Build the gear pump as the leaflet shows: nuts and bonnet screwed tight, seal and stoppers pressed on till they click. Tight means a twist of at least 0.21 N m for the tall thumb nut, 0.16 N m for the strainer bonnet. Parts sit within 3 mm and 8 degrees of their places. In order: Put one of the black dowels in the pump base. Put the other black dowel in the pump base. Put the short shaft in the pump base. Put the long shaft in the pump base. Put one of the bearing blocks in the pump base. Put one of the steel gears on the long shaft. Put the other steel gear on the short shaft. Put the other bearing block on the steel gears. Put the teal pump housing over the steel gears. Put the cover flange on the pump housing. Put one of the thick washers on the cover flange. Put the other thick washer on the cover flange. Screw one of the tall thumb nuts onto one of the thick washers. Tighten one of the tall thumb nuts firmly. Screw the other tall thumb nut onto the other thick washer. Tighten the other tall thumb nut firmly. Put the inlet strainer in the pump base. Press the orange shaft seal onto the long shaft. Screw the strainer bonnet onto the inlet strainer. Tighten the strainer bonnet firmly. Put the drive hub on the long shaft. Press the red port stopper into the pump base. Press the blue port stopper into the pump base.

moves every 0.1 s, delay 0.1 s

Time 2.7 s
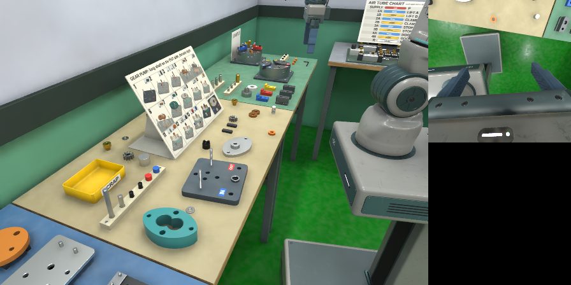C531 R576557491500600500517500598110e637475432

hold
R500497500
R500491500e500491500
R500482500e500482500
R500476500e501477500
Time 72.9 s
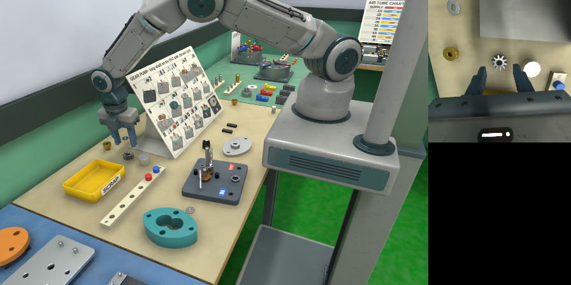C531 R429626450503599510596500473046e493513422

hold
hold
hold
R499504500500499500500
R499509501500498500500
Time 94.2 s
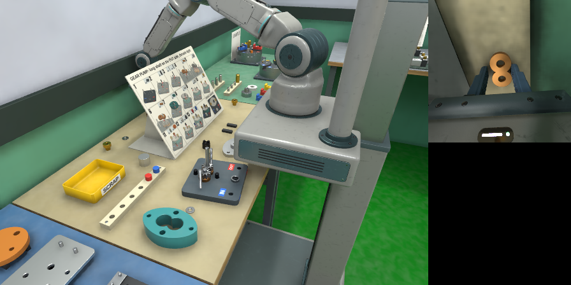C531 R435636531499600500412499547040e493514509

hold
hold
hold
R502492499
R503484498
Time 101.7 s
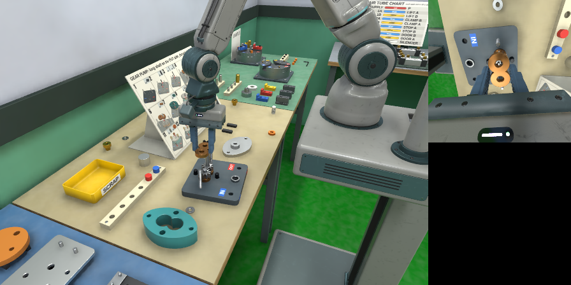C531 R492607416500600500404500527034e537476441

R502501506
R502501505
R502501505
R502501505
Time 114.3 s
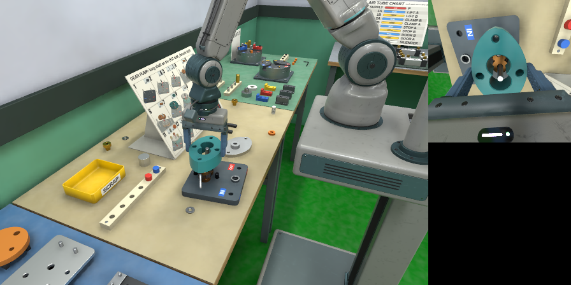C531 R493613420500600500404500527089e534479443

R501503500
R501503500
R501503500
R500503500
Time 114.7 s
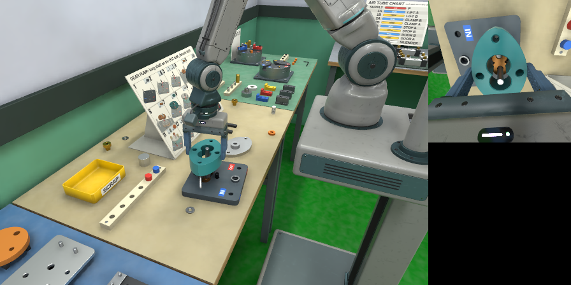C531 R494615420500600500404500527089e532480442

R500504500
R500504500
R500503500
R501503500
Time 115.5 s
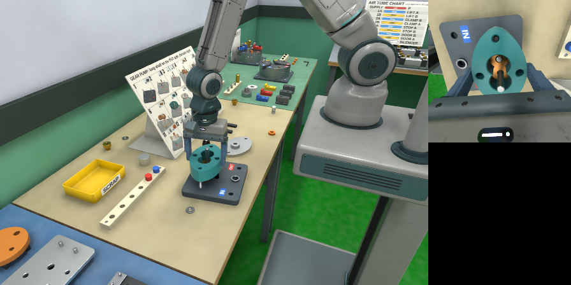C531 R494620420500600500404500527089e529483441

R500503500
R501503500
R501503500
R501504500
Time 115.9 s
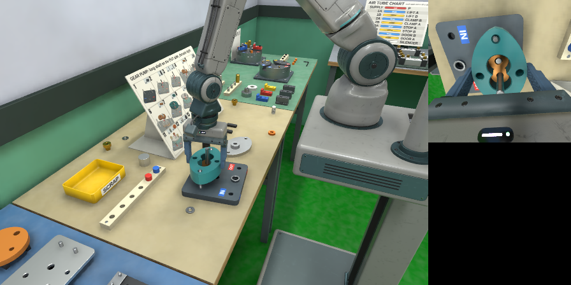C531 R494622420500600500404500527089e527484440

R500503500
R500503500
R500503500
R501504500
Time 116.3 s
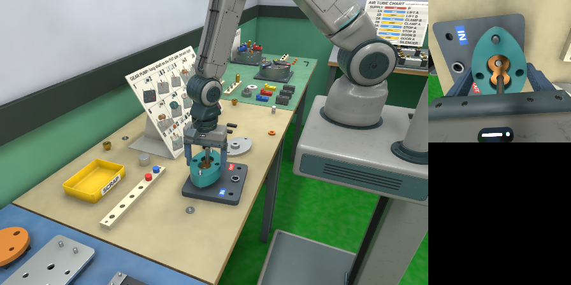C531 R493625420500600500404500527089e526486439

R500504500
R500504500
R500503500
hold
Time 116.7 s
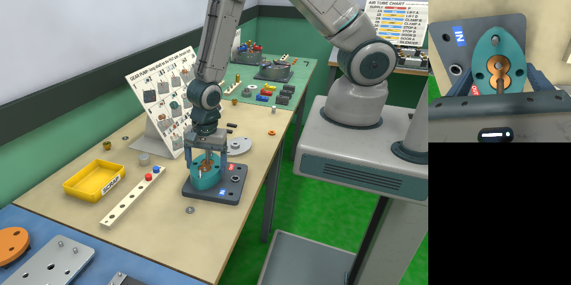C531 R493627420500600500404500527089e524488438

hold
R500498500
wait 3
R500500500500500500514
R500500500500500500510
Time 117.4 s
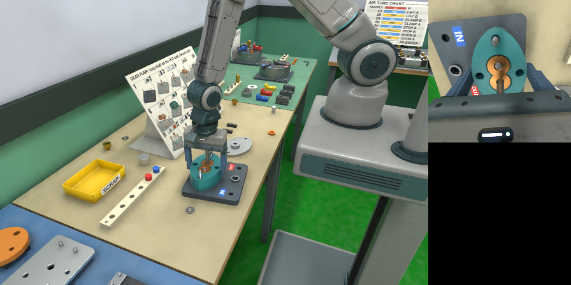C531 R493627420500600500404500527089e524488438

hold
hold
R501497500
R501489500
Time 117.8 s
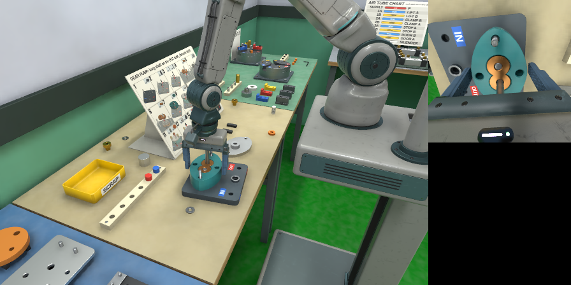C531 R493627420500600500404500527099e524487439

R501479501
R501469501
R501464501
R501462502
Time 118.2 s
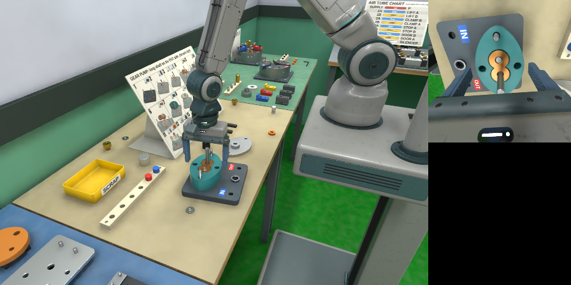C531 R494617421500600500404500527099e532480442

R506468511500502500510
R516484529500506500500
R526501545500510500500
R530513553500513500500
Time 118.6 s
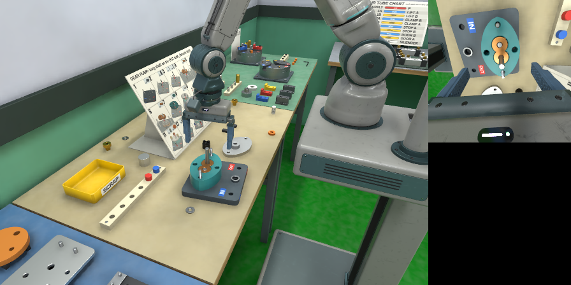C531 R498607428499600500405499532109e542473448

R532518554500514500500
R532519554500515500500
R531519553500514499500
R528520548500511499500
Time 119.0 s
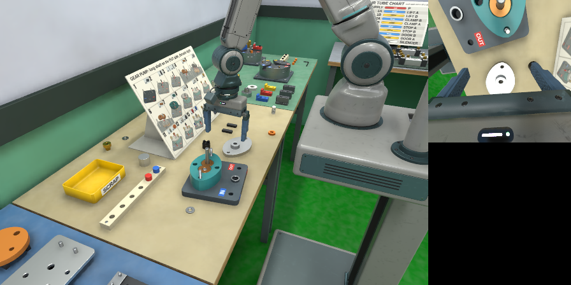C531 R511614451499600500414499551109e544474458

R522521538500508500500
R513520522
R506515510501502500500
R502508503
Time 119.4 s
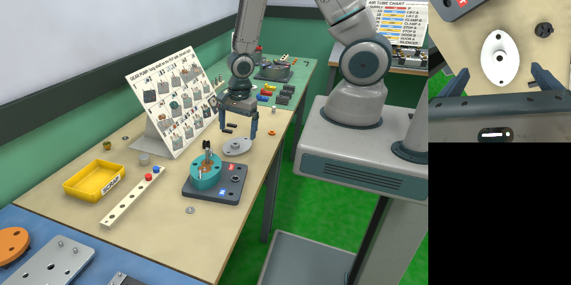C531 R519623465499600500419500559109e540479464

hold
hold
hold
hold
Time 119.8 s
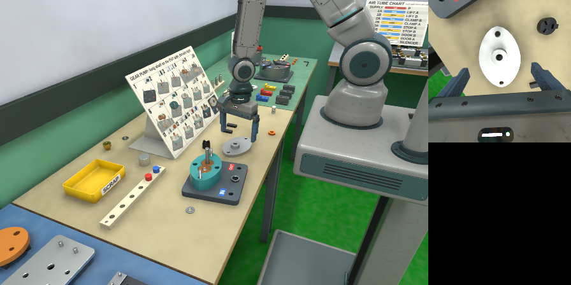C531 R520624465499600500420499559109e539479463

R500506500
R500513501500501500500
R499520501
R500523501
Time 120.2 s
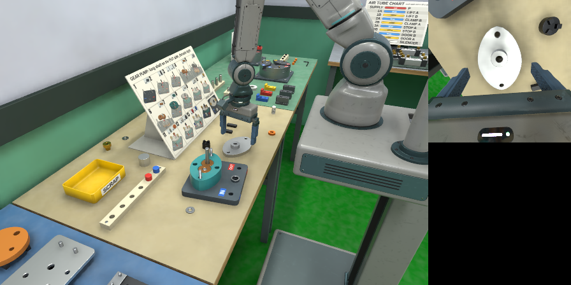C531 R519629465499600500420499560109e534483462

R501520500
R500513500
R500507500
R500503500
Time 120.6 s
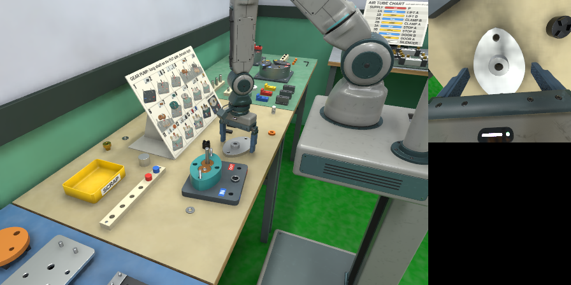C531 R520635465499600500420500560109e528489461

hold
hold
R500500500500500500486
hold
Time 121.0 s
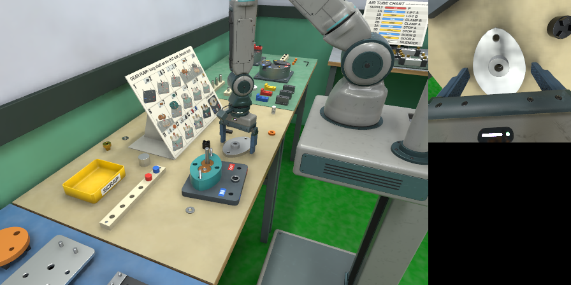C531 R519635465499600500420499560095e528489461

hold
hold
R500501500500500500485
hold
hold
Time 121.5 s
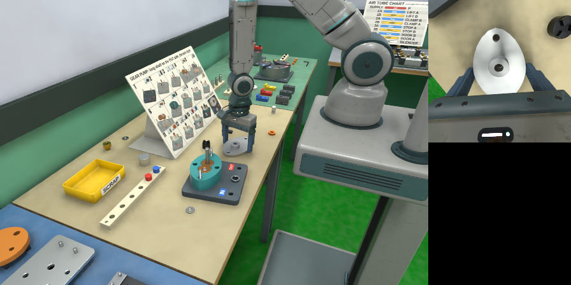C531 R520636465500600500420500560089e528489461

hold
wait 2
R500491500
R500480500500501500500
R499466497500504500500
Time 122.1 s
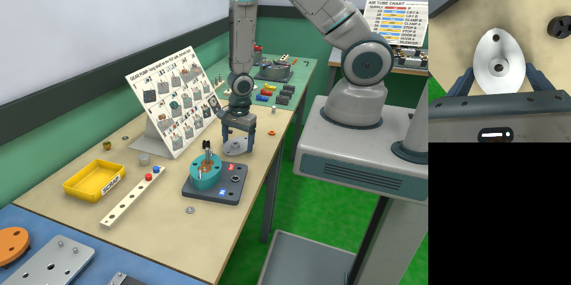C531 R519632465500600500420500561089e531486462

R496459492500510500500
R490461483500524500500
R486469476499537500500
R484479473499543500500
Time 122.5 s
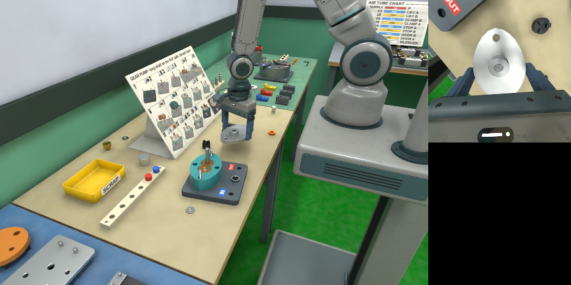C531 R516617459500600500444500583089e543474457

R485486475500544500500
R486490476500544500500
R487491477500544500500
R487491479500544501500
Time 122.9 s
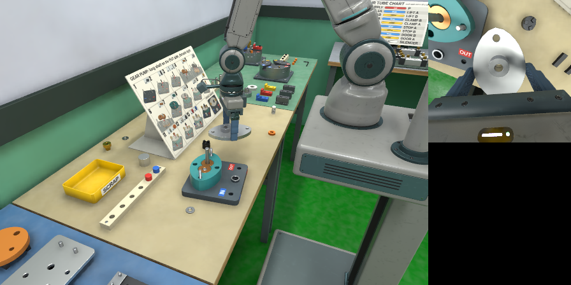C531 R510612448500600500506500600089e543472445

R487490479500543501500
R488491479499543500500
R488491479499544500500
R488491479500544500500
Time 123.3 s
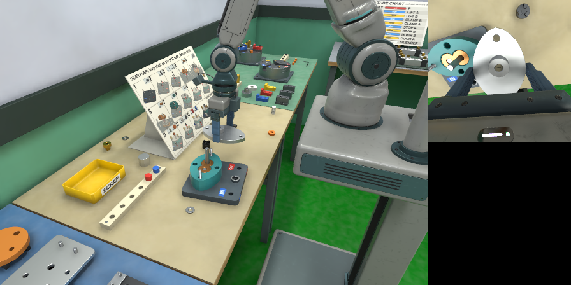C531 R505608440500600499564501577089e544471433

R487490478500544500500
R487491477500544500500
R486491477500544501500
R485492474500543501500
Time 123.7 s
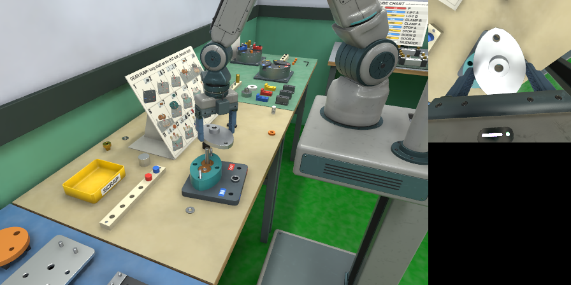C531 R500605431500600500595500530089e545471421

R485494473500541500500
R488502479500531500500
R492508487500520500500
R496507494
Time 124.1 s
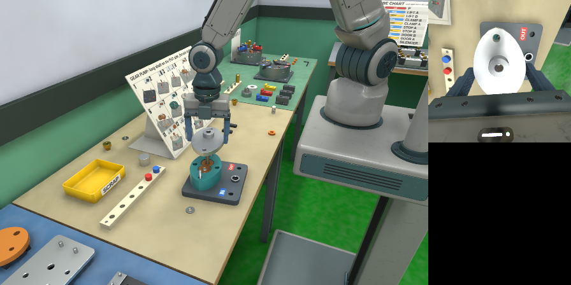C531 R494606421500600500597500477089e544475411

R499502498500503500500
R500499500
hold
hold
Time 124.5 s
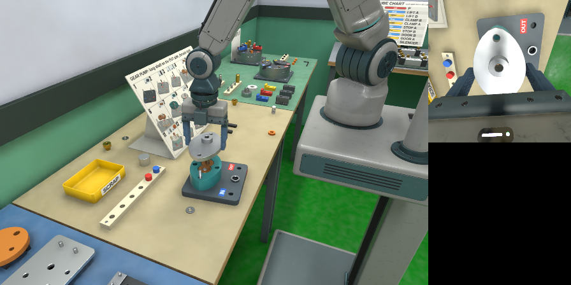C531 R493606420500600500597500474089e543475410

R500501501
R501503501
R501504501
R501504500
R501505500
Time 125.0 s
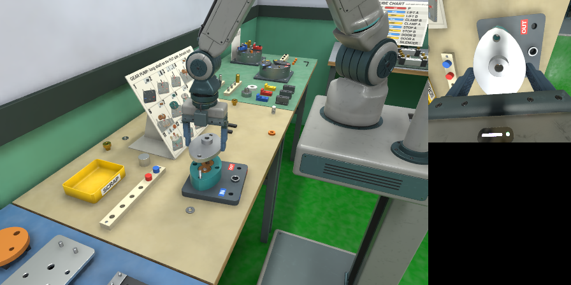C531 R494608421500600500597500474089e542476410

R501505500
R500504500
R500504500
R500504500
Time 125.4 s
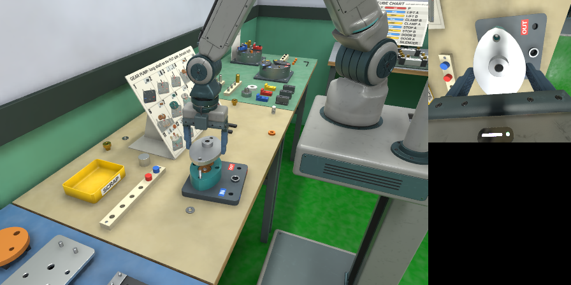C531 R494610421500600500597500474089e540477410

R500504500
R500504500
R500505500
R500505500
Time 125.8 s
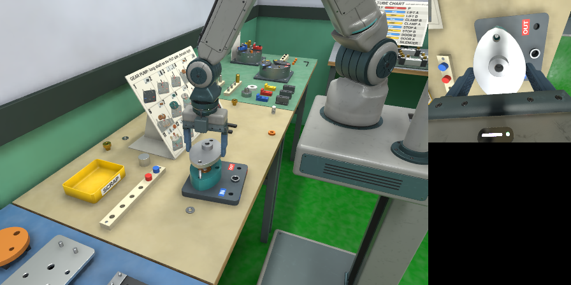C531 R494613421500600500597500474089e538479410

R500504501
R501504501
R501504500
R500504500
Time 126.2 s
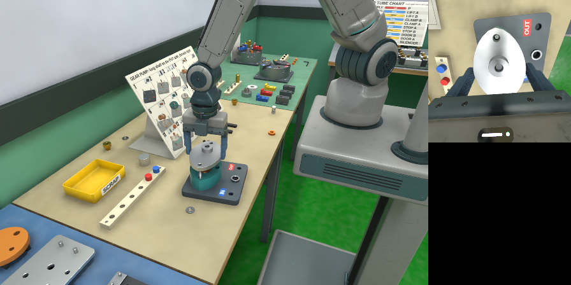C531 R494615421500600500597500474089e537480410

R500504500
R500504500
R500504500
R500504500
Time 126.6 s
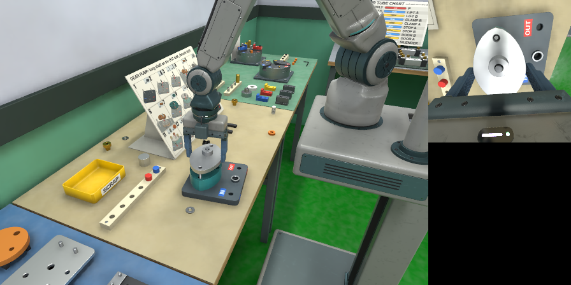C531 R494617421500600500597500474089e535481410

R500505500499501500500
R500505500
R500504501500500500500
R501504500
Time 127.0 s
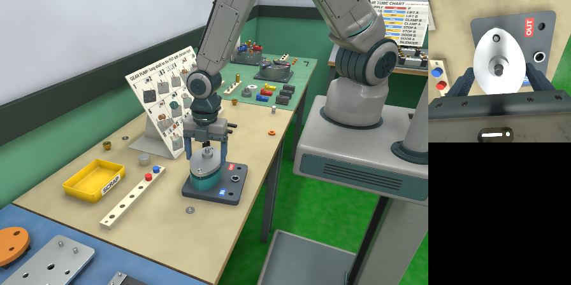C531 R493620421500600499596500473089e533483411

R501504500
R500504500
R500504501
hold
